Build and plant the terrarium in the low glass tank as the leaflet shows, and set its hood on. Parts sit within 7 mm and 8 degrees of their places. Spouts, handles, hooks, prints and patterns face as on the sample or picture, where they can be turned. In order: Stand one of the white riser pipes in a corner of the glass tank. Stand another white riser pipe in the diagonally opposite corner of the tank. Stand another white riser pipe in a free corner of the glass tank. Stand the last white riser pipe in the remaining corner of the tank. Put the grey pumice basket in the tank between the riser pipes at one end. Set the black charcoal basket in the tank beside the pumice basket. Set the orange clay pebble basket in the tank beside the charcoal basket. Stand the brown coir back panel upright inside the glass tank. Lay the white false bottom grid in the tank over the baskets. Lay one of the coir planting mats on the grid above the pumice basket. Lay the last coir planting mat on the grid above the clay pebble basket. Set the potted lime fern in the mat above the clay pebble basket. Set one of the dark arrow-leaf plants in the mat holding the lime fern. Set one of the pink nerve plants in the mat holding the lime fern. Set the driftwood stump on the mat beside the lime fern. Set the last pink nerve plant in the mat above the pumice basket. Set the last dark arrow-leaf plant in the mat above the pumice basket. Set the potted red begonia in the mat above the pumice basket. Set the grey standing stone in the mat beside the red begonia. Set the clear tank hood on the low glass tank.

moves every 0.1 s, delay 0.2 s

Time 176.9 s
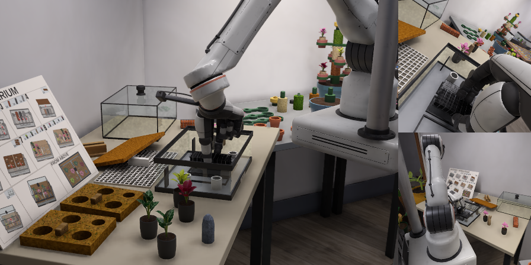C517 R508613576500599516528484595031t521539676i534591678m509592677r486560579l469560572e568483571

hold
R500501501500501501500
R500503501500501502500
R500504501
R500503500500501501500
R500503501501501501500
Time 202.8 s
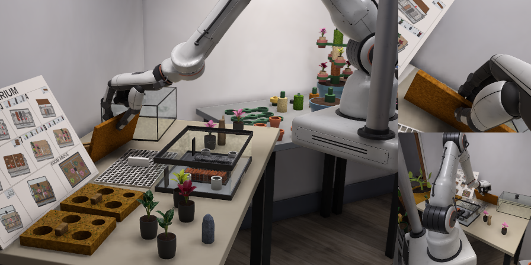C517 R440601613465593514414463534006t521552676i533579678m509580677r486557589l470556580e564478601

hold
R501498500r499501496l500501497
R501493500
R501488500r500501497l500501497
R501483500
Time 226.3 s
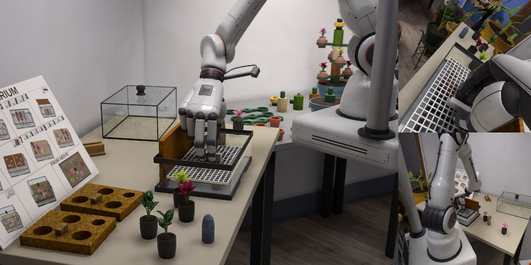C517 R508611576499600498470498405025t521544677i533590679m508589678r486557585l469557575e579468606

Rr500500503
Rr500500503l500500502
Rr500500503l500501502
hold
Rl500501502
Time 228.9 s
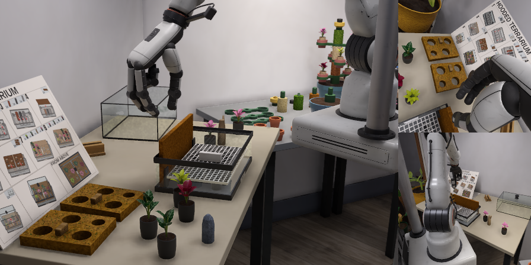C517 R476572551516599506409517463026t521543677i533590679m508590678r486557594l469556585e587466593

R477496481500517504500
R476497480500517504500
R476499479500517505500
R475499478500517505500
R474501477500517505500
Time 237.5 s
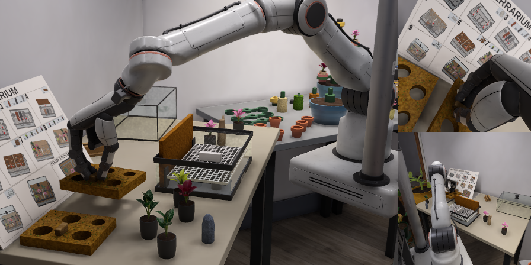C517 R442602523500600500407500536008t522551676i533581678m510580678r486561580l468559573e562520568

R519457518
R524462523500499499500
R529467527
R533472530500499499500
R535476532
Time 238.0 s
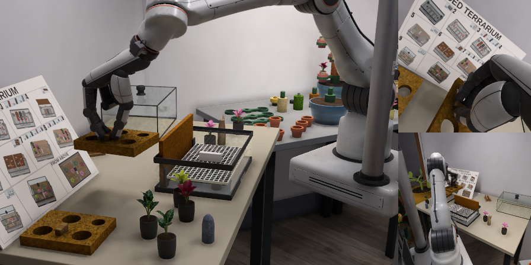C517 R451580532500600500406500534008t522551676i533581678m510580678r486561580l468559573e572508576

R535481533501499499500
R536485534501498499500
R537489535
R538491536501499499500t500523492i499490496
R538495536
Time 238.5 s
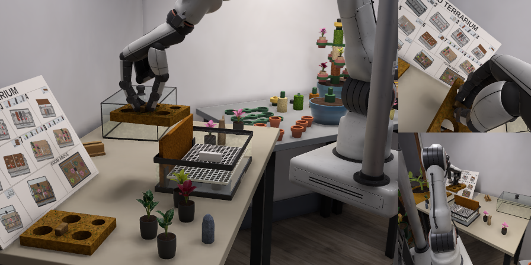C517 R470569549499600500405499531008t522551676i533581678m510580678r486561580l468559573e593494589

R538498535501499499500
R538501535
R538503535501499499500
R536507534
R533510531500499498500
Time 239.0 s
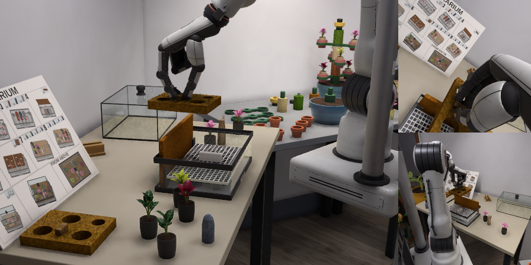C517 R491568568499600500405499530008t522551676i534581677m510580678r486561580l468559573e616489602

R530515528
R526518524501500499500
R519523518
R513526513
R507526506
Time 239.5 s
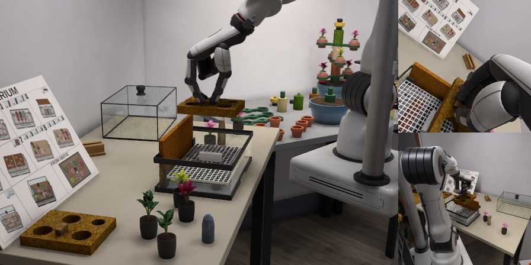C517 R507576583500600500404500529008t522551676i534581677m510580678r486561580l468559573e636491609

R503525502
R501522501500499500500
R500516501
R501507501
R501501501
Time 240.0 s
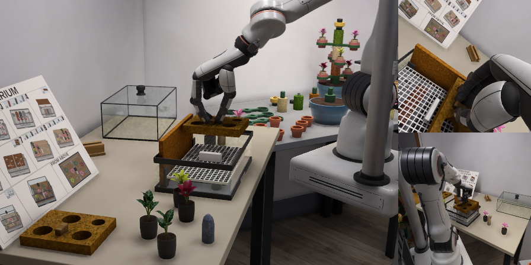C517 R510590585501600500404500528008t522551676i534581677m510580678r486561580l468559573e636491609

hold
Rm498486493
hold
R500501501501500500500
R499502501501499500500
R500502500
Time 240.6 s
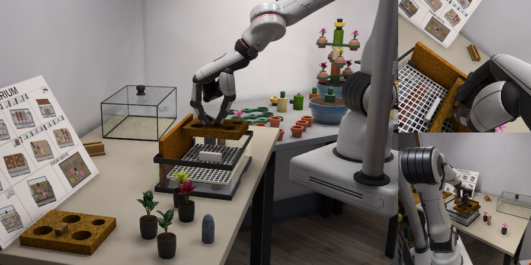C517 R510591585500600500404500528008t522551676i534581677m509580678r486561580l468559573e636490609

R500502500501499499500
R500503501
R500503501500499500500
R501502501
R501502501
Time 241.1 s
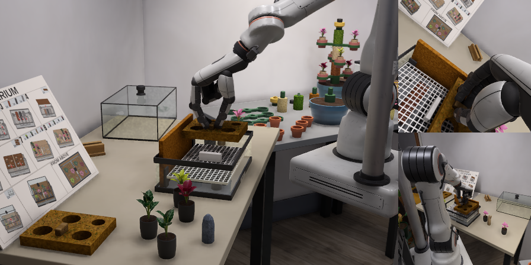C517 R509593585501600502403501526008t522551676i534581677m508580678r486561580l468559573e634490608

R501503501
R501504500
R501504500
R500504501
R501504502
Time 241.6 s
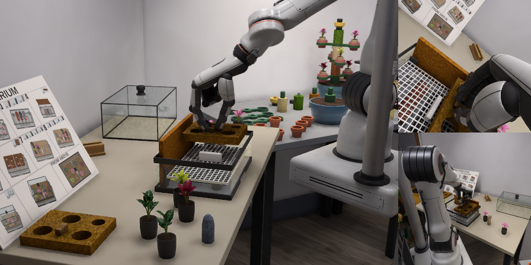C517 R509595585501600502403501526008t522551676i534581677m508580678r486561580l468559573e633490608

R502504502
R503504502
R503504502
R503504503
R502504502
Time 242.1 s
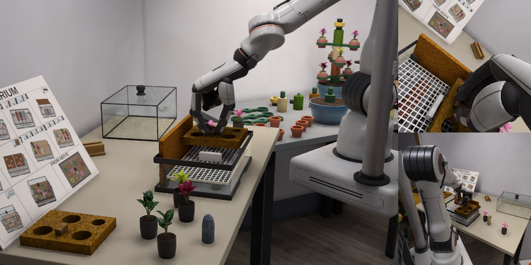C517 R510598586501600502403501526008t522551676i534581677m508580678r486561580l468559573e632490608

R501504501t499523492
R501504501
R501504501
R501504501
R501505501
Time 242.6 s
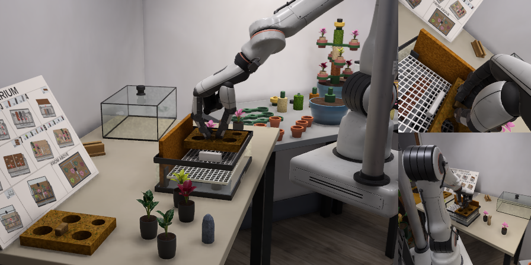C517 R510600586501600502403501526008t521551676i534581677m508580678r486561580l468559573e632490607

R501505501
R501504500
R500504500
R500504500
R500505500
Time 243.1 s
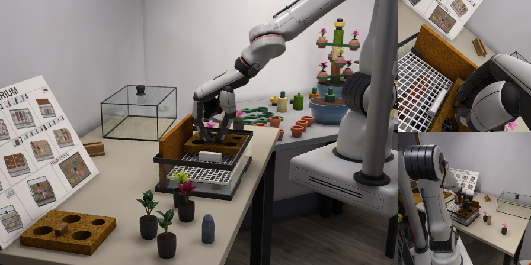C517 R511603586501600502403501526008t521551676i534581677m508580678r486561580l468559573e630490607

R500504500
R500504501
hold
Rm500485492
hold
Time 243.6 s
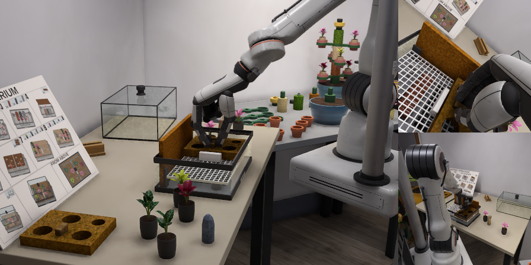C517 R510606586501600502403501525008t521551676i534581677m508580678r486561580l468559573e628489606

hold
Rt500512496i499496498m499492496
Rt500501500i500501500m499500500
Rt500499500m499501500
Rt500499500i500501500m499501500
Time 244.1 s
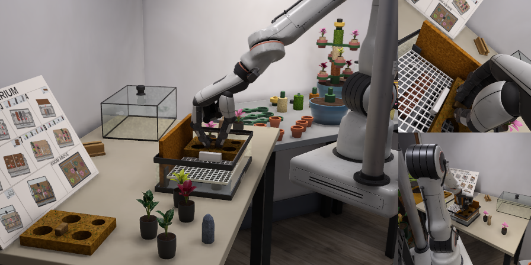C517 R510606586501600502403501526009t522551676i534581677m510580678r486561580l468559573e628489606

Rt500498500i500502500m500502500
Rt500498500i500503500m500502500
Rt500495500i500506501m500508500r500497504l501498503
Rr500498504
Rm500505500r500497509l501497508
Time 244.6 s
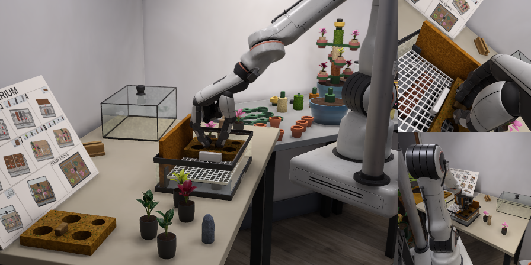C517 R510606586501600502403501525015t522547677i534584677m509583678r486561580l468559573e628489606

Rl500499505
Ri500501500r500500505l501499503
Rr500500503l501500502
Rr500500503l501500502
Rr500500503l501500502
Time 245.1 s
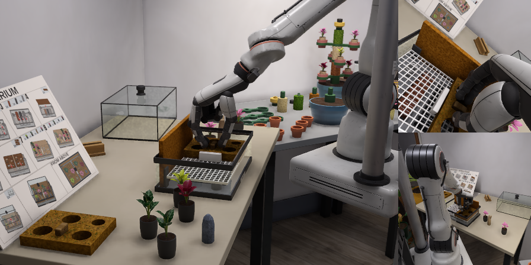C517 R510606586501600502403501526025t522543676i534589678m509590678r486558589l469556580e628489606

Rr500500502l500500503
R501495500
R501488500
R501483501l501500501
R501483501
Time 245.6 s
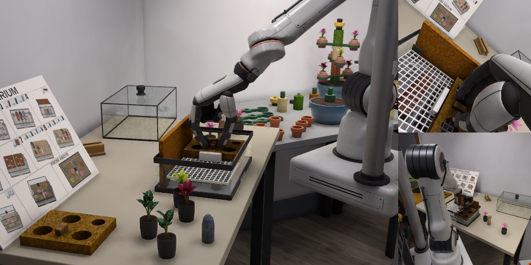C517 R510606586501600502403501526025t522543677i534589678m509590678r486558593l469556584e629489606

R501488501
R500494500
hold
hold
hold
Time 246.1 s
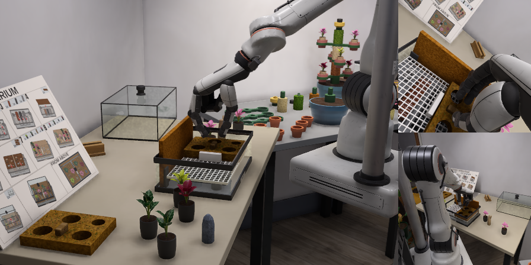C517 R510599586501600502403500525025t522543677i534589678m509590678r486558593l470556585e633490608

R501497501
R501491501e500492500
R501483501e499483500
R500477501e500479500
R501474501e502480501
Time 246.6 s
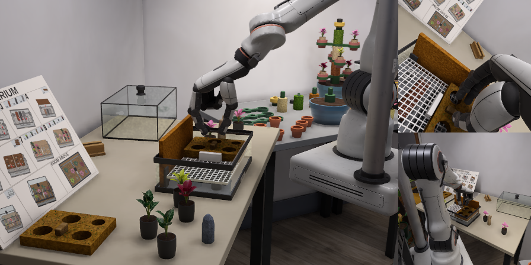C517 R510596586501600502403500526025t522543677i534589678m509590678r486558593l470556585e633489608

R501475501e502480501
R501478500e500479500
R500480501e499479500
R500482501e498479500
R501488501e497480499
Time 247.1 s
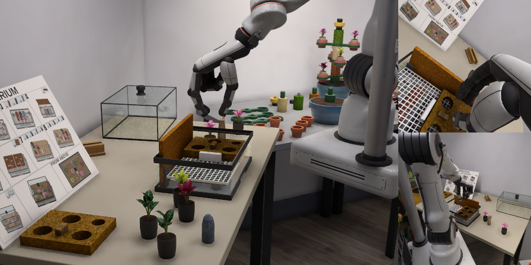C517 R510583586501600502403500526025t522543677i534589678m509590678r486558593l470556585e633477608

hold
hold
hold
hold
hold
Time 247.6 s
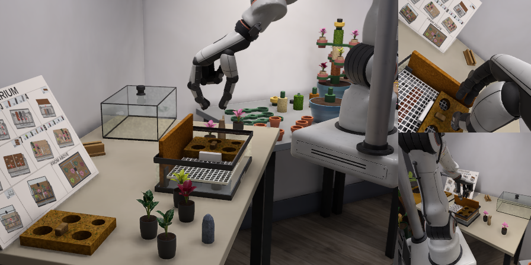C517 R510579586501600502403501525025t522543677i534589678m509590678r486558593l470556585e632470607

B499501500
B492508500
B482519500
B472530500
R500499497 B466537500
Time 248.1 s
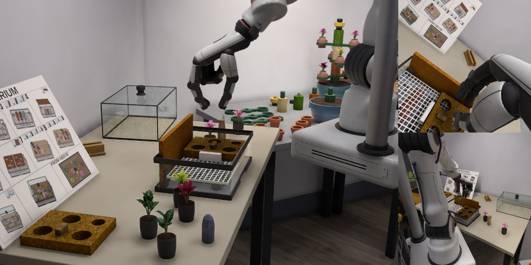C517 R510579584501600501403501526025t522543677i534589678m509590678r486558593l470556585e632470606

B463539500
B464538500
B468533500
B476525501
B486514501
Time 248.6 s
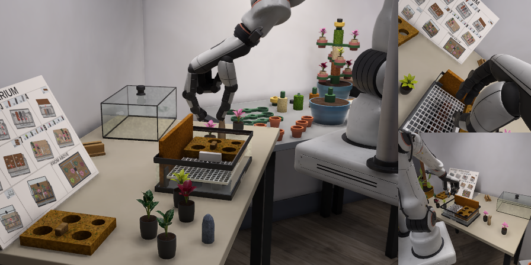C517 R507579555501600502403500525025t522543677i534589678m509590678r486558593l470556585e630470580

hold
hold
hold
hold
hold
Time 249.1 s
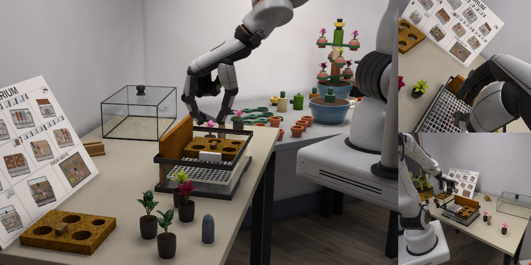C517 R507579548501600502403500525025t522543677i534589678m509590678r486558593l470556585e629470570

hold
hold
R496494497
R489490491
R482490485
R476492480
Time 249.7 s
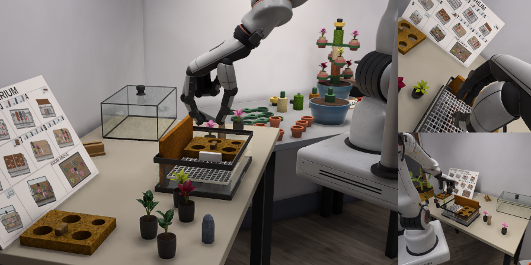C517 R506578547501600502403500525025t522543677i534589678m509590678r486558593l470556585e628470570

R470494475
R466496472
R463498470
R462499469499500501500
R462501468
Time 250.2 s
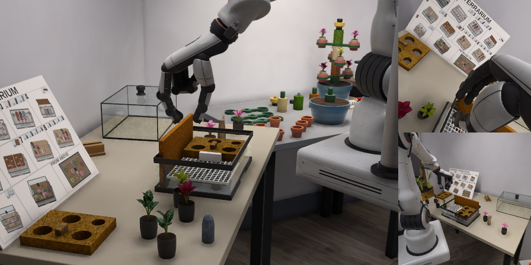C517 R491574535502600502403501525025t522543677i534589678m509590678r486558593l470556585e612469564

R462502469
R462504468
R462506469
R462508469499500502500
R463509470
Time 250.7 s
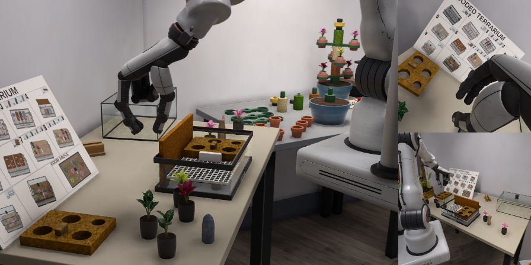C517 R470576518502600502403502526025t522543677i534589678m509590678r486558593l470556585e589474553

R463511470
R464513470
R464517470498500502500
R466521472
R470525476
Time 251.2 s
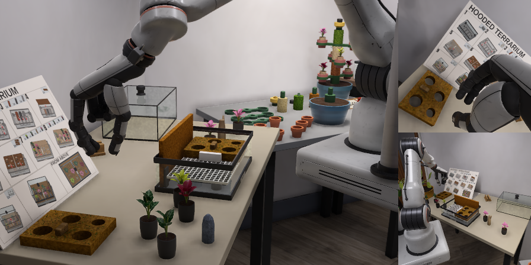C517 R448582500502600502403501526025t522543677i534589678m509590678r486558593l470556585e569487541

R474528479
R480530485
R487529490
R493523495
R497516498
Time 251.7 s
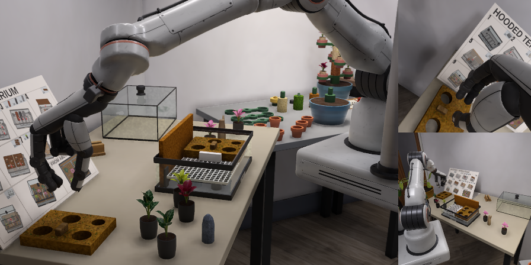C517 R433597488502600501403501526025t522543677i534589678m509590678r486558593l470556585e553505531

R500508500
hold
hold
hold
hold
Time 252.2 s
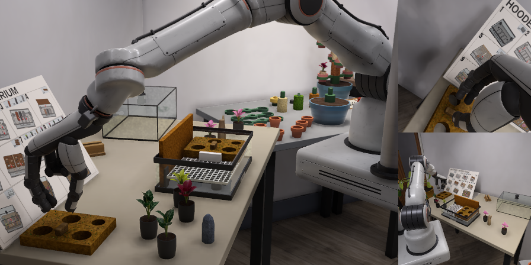C517 R430605486501600500403500526025t522543677i534589678m509590678r486558593l470556585e551510530

hold
R501498502
hold
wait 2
R501508501
R501518501500501500500
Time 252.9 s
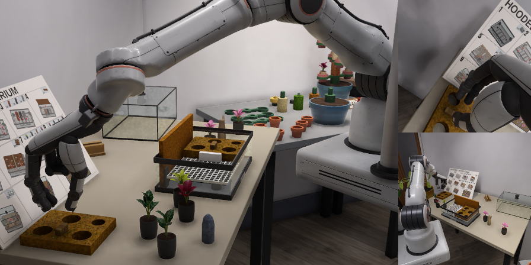C517 R430605486500600500403500526025t522543677i534589678m509590678r486558593l470556585e551509530

R501523501
R501520500
R501516500
R501512501
R501506501
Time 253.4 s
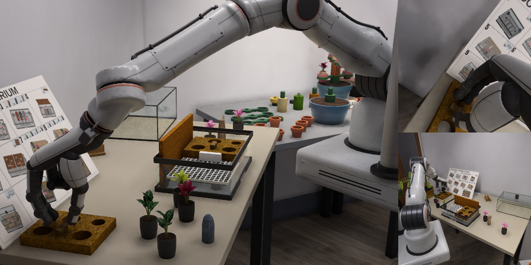C517 R430614486501600500404500527025t522543677i534589678m509590678r486558593l470556585e549513529

hold
R501499500
hold
hold
hold
Rt500505500i500495500m500494500
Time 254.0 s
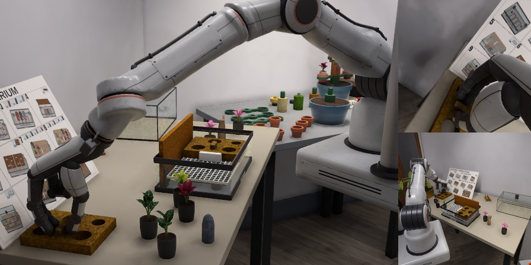C517 R430617486500600500404500527025t522543677i534589678m509590678r486558593l470556585e548514528

R501499501
Ri500495500m500494500
Rt500504500i500495500m500494500
Rt500504500i500495500m500494500
Rt500505500i500494500m500499499
Rt500502500i500499500m500498499
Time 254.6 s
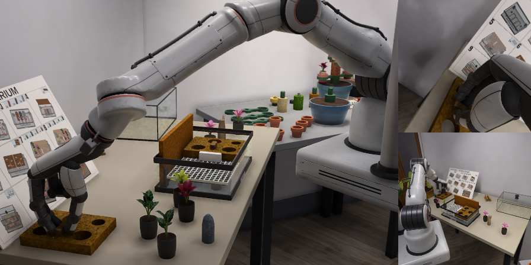C517 R430617486500600500404500527012t522548677i534582678m509582679r486558593l470556585e548514528

Rt500511496i499495498m499494497r500500498l500500498
Rt502520493i498491496m499489495r500500496l501500496
Rt503527490i497488495m499486494r500500496
Rm499487494r500500496l501501496
Ri497488495r500500496l501501496
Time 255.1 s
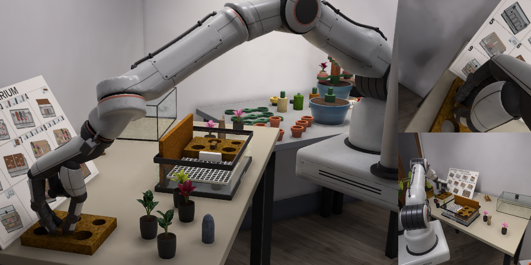C517 R430617486500600500404500527009t522550676i534580678m509580678r486557591l470556582e548514528

Rr500501496
Rr500501496l500501497
Rr500501496l500501497
R501496500
R501489500t502526491r499501497l500501497
